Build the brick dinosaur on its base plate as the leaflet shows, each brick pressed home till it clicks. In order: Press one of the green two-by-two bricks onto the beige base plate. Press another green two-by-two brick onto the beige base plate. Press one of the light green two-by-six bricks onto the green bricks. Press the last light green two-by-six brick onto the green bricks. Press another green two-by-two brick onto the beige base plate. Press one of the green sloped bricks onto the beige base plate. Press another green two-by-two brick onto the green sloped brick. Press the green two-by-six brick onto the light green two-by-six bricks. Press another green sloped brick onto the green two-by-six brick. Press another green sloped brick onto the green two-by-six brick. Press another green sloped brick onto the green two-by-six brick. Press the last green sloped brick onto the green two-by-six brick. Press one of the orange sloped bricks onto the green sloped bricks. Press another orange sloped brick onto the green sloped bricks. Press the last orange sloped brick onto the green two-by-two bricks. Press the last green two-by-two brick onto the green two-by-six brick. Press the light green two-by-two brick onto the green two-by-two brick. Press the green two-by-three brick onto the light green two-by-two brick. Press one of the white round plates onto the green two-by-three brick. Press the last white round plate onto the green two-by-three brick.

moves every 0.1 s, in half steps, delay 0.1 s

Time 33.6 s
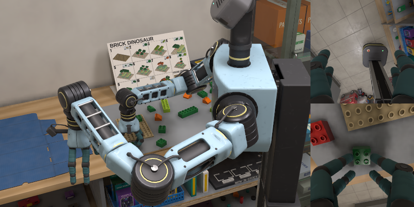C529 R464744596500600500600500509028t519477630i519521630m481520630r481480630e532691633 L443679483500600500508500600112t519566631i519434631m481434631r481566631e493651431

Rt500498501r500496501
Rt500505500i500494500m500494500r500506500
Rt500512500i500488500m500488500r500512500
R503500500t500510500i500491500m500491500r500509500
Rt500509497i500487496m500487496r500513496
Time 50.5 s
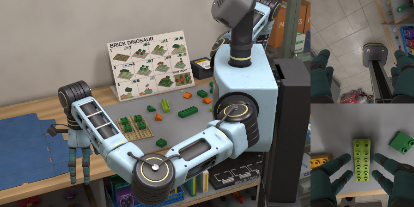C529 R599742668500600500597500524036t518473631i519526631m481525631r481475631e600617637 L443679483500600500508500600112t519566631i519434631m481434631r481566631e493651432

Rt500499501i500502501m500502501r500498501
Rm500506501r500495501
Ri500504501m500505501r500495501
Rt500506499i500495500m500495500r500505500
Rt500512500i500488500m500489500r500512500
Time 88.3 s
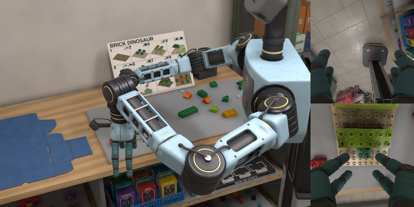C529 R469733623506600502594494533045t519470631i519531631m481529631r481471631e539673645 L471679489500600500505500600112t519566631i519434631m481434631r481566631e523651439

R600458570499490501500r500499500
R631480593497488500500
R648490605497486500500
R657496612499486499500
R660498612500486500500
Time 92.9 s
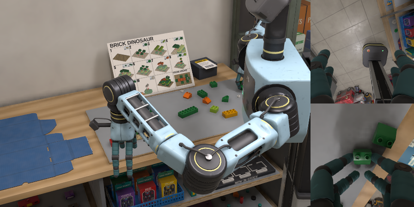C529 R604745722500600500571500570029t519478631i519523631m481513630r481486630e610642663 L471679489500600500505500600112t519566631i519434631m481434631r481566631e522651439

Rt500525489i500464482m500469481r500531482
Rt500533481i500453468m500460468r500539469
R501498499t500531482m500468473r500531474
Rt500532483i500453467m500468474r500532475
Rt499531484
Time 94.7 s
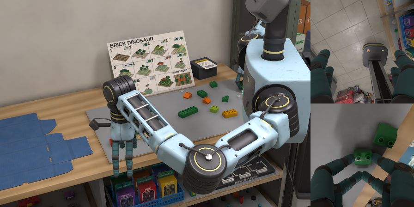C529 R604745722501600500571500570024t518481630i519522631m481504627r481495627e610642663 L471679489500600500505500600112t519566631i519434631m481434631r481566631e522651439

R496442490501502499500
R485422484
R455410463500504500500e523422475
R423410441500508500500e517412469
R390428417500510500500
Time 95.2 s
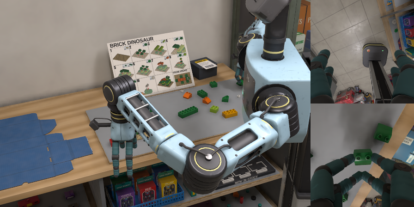C529 R601735720501600501572499569024t518481630i519522631m481504627r481495627e613633660 L471679489500600500505500600112t519566631i519434631m481434631r481566631e522651439

R368450400500514500500
R354472388500514500500t501530485i499452466
R348488383499516501500
R347496378499514501500
R348500377499516501500e445484515
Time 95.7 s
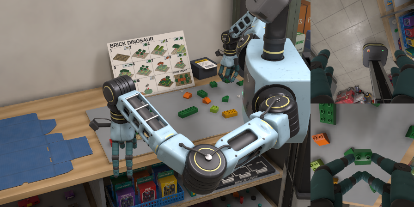C529 R577725702502600502578497563024t519481630i519521631m481504627r481495627e610617657 L471679489500600500505500600112t519566631i519434631m481434631r481566631e522651439

R350500376499516501500e445500521
R350500376499516501500
R351498377499516501500
R353500376500514500500
R354500377500516500500
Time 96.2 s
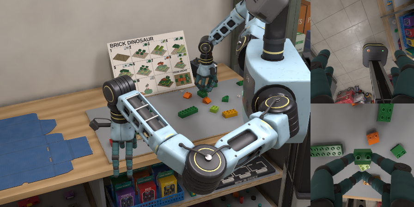C529 R550725680503600502583497555024t519481630i519521631m481504627r481495627e598617660 L471679489500600500505500600112t519566631i519434631m481434631r481566631e522651439

R354500377500516500500
R353498379500516503500
R353498379500516503500
R355498379500516503500
R355498379501518501500e383692478
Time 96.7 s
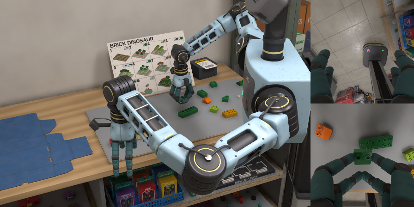C529 R521725656504600502588496547024t519481630i519521631m481504627r481495627e583637668 L471679489500600500505500600112t519566631i519434631m481434631r481566631e522651439

R355496376501518501500
R355496373503516500500
R357498371503514500500
R365504377503512500500
R386520396501510501500
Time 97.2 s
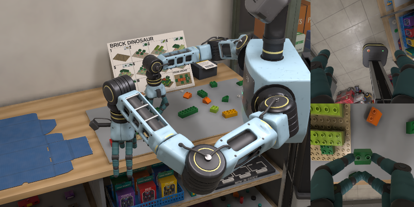C529 R489725630505600501594495535024t519481630i519521631m481504627r481495627e558670659 L471679489500600500505500600112t519566631i519434631m481434631r481566631e523651439

R416540420501508501500
R448560450
R475572474
R492570491
R500558500
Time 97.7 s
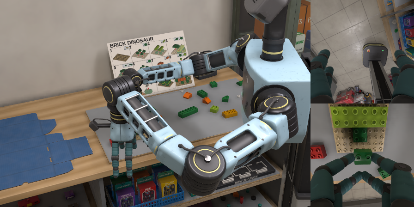C529 R472733615506600501595494530024t519481630i519521631m481504627r481495627e541678643 L471679489500600500505500600112t519566631i519434631m481434631r481566631e523651439

R501538501
Ri499452465
hold
hold
hold
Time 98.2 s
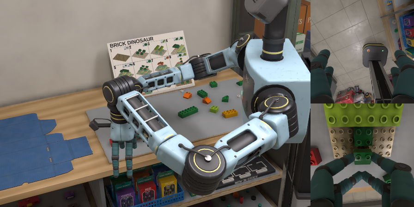C529 R472740615505600501595495530024t519481630i519521631m481504627r481495627e541680642 L471679489500600500505500600112t519566631i519434631m481434631r481566631e523651439

hold
hold
R504500501
R503500503
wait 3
R503498500
hold
hold
R503502506
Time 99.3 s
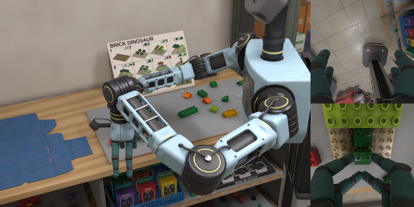C529 R472741615505600501595495530024t519481630i519521631m481504627r481495627e541680642 L471679489500600500505500600112t519566631i519434631m481434631r481566631e523651439

R503506509500498500500
R503508509
R503508506
R503508503t499529486i499452464
R501510501
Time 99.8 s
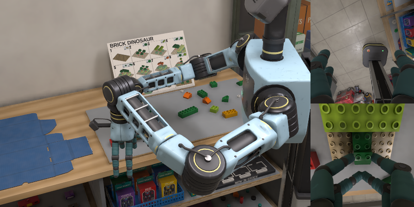C529 R472742616505600501595495531024t519481630i519521631m481504627r481495627e541680642 L471679489500600500505500600112t519566631i519434631m481434631r481566631e523651439

R501516499
R501520499
R501524499
R501526499
hold
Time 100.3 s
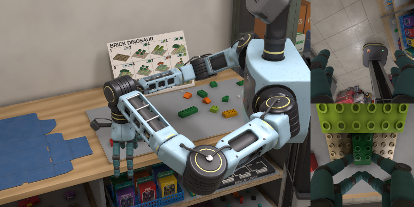C529 R472744616504600502595495530024t518481630i519521631m481504627r481495627e541681642 L472679489500600500505500600112t519566631i519434631m481434631r481566631e523651439

R503518500t500531483i500453468
hold
hold
R503510500500500500500t500517494i500472488m500482489r500518489
R504504501t500499500i500499500m500501500r500501500
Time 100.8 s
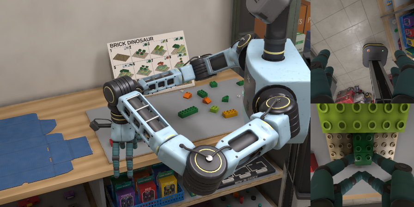C529 R472744616504600503595495530024t518482629i519522631m481504627r481495627e541681641 L472679489500600500505500600112t519566631i519434631m481434631r481566631e522651439

R506500500t500497500i500501500m500502500r500498500
R506498500499500501500t500495500i500503500m500504500r500496500
Rt500490501i500508500m500515502r500485502
R504494501t500488502i500509500m500518503r500482503
R503484500t500487502i500505500m500517503r500483503
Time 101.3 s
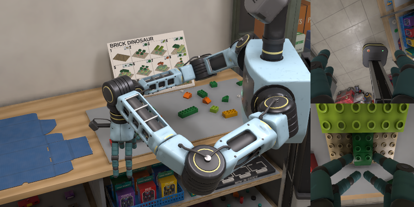C529 R472744616503600503595496530036t518475630i519528631m481513628r481487628e542681642 L471679489500600500505500600112t519566631i519434631m481434631r481566631e523651439

R503470500t500494501i500500499m500512502r500489502
R501452499t500502500i500498500r500493501
R504440499i500499500m500505501r500495501
R517444492500492500500m500503500
R537456483500480500500
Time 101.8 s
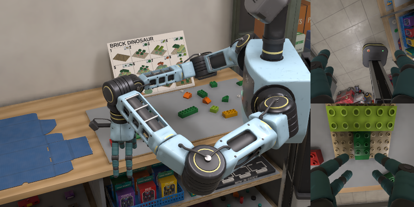C529 R472737616503600503595496530044t518469631i519530631m481528631r481472631e542679644 L471679489500600500505500600112t519566631i519434631m481434631r481566631e523651439

R571478464499458501500
R605494447497440503500m500501500
R625510436494428503500
R628520436494428503500
R602524450494442500500
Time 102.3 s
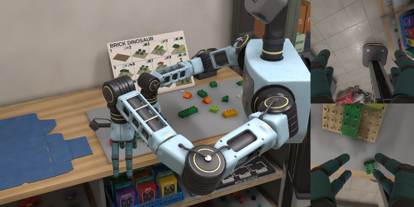C529 R488734608500600502581499559044t518470631i519530631m481530631r481470631e549677651 L471679489500600500505500600112t519566631i519434631m481434631r481566631e523651439

R570522465496460499500
R537516481
R518508490
hold
hold
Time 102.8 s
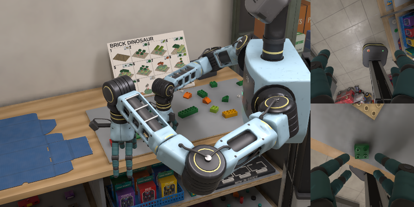C529 R499737603499600500566500575044t518470631i519530631m481530631r481470631e556677654 L471679489500600500505500600112t519566631i519434631m481434631r481566631e523651439

hold
hold
R501514499
R500526497i500499500m500499500r500501500
R500538497t500505499i500492499m500493499r500508499
R500538500t500504500i500496500m500496500r500504500
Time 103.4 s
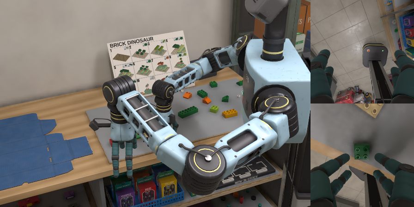C529 R499740602500600500566500575043t518470631i519530631m481529631r481471631e556677654 L471679489500600500505500600112t519566631i519434631m481434631r481566631e523651439

R500532500t500510498i500485496m500485496r500515496
R503522500t501500500i500499500m500499500r500501500
Rt500499501i500502501m500502501r500498501
Ri500506502m500506502r500494502
Ri500504501
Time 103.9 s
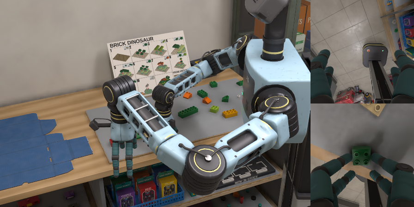C529 R499745602500600500566500575033t519474631i519524631m481523630r481477631e556679653 L471679489500600500505500600112t519566631i519434631m481434631r481566631e523651439

Rt500506500i500494500m500494500r500506500
Ri500495500m500496500r500504500
Rt500510497i500485496m500486496r500515496
Rt500520492i500469486m500471487r500530486
Rt500530484i500456472m500459473r500542472
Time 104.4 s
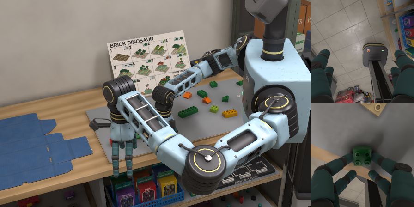C529 R499745602500600500566500575027t518479631i519522631m481517630r481484630e556679653 L471679489500600500505500600112t519566631i519434631m481434631r481566631e523651439

Rt500530483i500455469m500465475r500535474
Rt500531483i500453468m500471479r500528479
Rt500530484
hold
hold
R500478500
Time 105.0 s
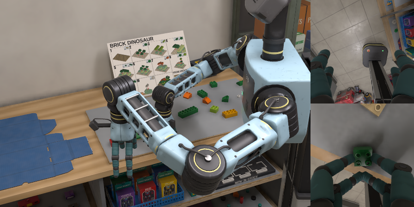C529 R499745602500600500566500575024t518481629i519521631m481505625r481496625e556679653 L471679489500600500505500600112t519566631i519434631m481434631r481566631e523651439

R497458503500502500500
R479434515500512500500
R456426532501526499500
R419440557503546497500
R388464577503562494500
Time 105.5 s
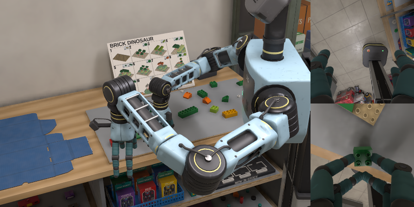C529 R495736605500600500571500570024t518481629i519521631m481505626r481496625e555677654 L471679489500600500505500600112t519566631i519434631m481434631r481566631e523651439

R375490587503570494500
R379508582501568496500
R409516564503552497500
R443518542503534500500
R472512522
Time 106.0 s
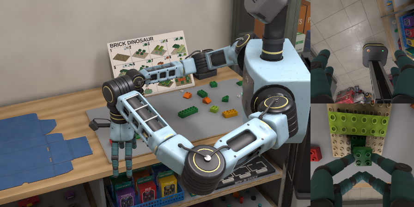C529 R474734619505600500593496538024t518481629i519521631m481505626r481496625e543677647 L471679489500600500505500600112t519566631i519434631m481434631r481566631e523651439

R490508510503508503500
hold
Rt501529485i500453467
hold
hold
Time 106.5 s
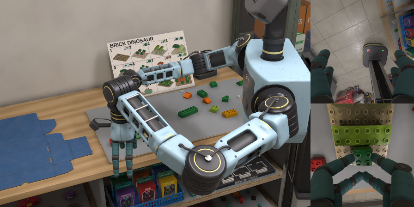C529 R470736622504600501595496530024t518481629i519521631m481505626r481496625e541677645 L471679489500600500505500600112t519566631i519434631m481434631r481566631e523651439

R501502501
R500506506501502499500
R500508506
R500508506
R501508501
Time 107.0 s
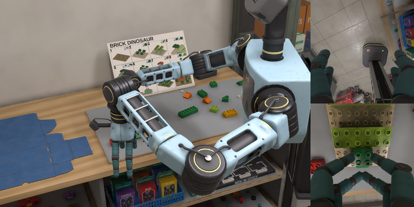C529 R470737623504600502595495529024t519481629i519521631m481505626r481496625e541677644 L471679489500600500505500600112t519566631i519434631m481434631r481566631e523651439

R503510500
R503516500
R501518501
R501522501
R501520501500500500500
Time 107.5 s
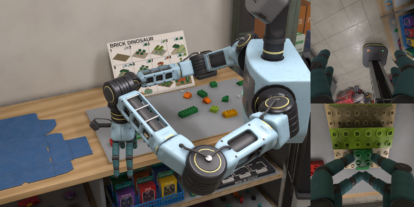C529 R470739623504600502595495529024t519481629i519521631m481505626r481496625e541677644 L472679489500600500505500600112t519566631i519434631m481434631r481566631e523651439

R501516501
hold
R501516501
Rt499530484i500453468
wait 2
R503510500499500499500t500516494i500473489m500484491r500516491
R503504500500500500500t501500500i500499500m500501500r500501500
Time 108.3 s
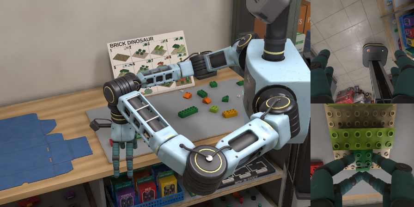C529 R470739623504600503596495529024t518481629i519522631m481505626r481496625e540678643 L472679489500600500505500600112t519566631i519434631m481434631r481566631e522651439

R503500500t501498500i500502500m500502500r500498500
R503498500t500496500i500504500m500504500r500496500
Rt500491501i500507500m500513502r500486502
R503492500t500489502i500507500m500516504r500483504
R504478499t500494501i500504500m500516504r500483504
